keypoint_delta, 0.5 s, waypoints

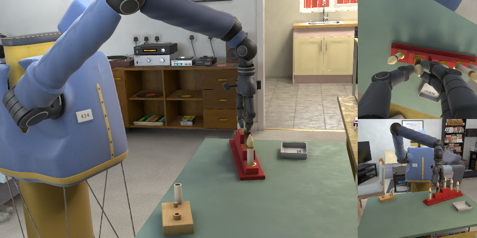R 222 446 1553, 0 100 0, -8 0 100, 12, tips 0 -17 176, 15 17 178, -15 17 178. Camera 615, -1 26 97, 100 6 0

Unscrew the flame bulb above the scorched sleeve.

R502500504516500522485500475t500508497i500492497m500495498
